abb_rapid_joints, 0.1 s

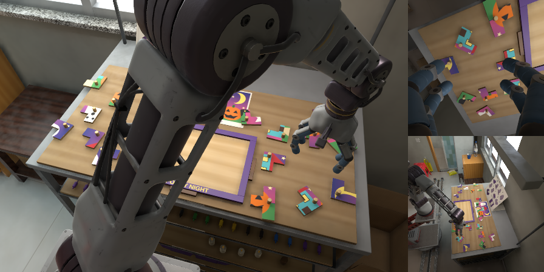R joints 41 23 106 0 52 -113, 636 -344 1082, 0 0 -100, 32 95 0, 83, tips 18 -52 147, 18 46 147, -18 46 147, -18 -46 147. Torso joints 480. Base. Camera 156 -192 1677, 60 17 -78, 26 -97 -1
MoveAbsJ [41.4,22.8,105.6,-0.1,51.5,-112.7], vmax, fine, tool0;
g_MoveTo 82.6;
Set_thumb [18.4,-52.4,147.0];
Set_index [18.4,46.2,147.0];
Set_middle [-18.4,46.2,147.0];
Set_ring [-18.4,-46.2,147.0];
Set_torso [480.3];
Set_base [0.0,0.0,0.0];

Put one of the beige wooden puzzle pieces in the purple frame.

MoveAbsJ [41.2,22.9,108.2,-0.1,48.9,-106.0], vmax, fine, tool0;
g_MoveTo 66.2;
Set_thumb [18.4,-44.4,147.0];
Set_index [18.4,35.2,147.0];
Set_middle [-18.4,35.2,147.0];
Set_ring [-18.4,-35.2,147.0];
